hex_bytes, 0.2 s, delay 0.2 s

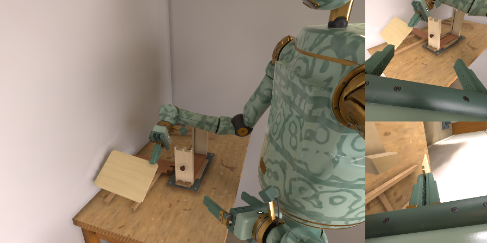R -114 490 724, -28 56 -78, -15 -83 -54, 3. L 106 434 465, -46 18 87, 88 26 40, 110. Base. Camera 1477, -1 42 91, 100 2 0

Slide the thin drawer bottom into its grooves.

7FD88A7C2838844641FFF800800800800800800000800800800
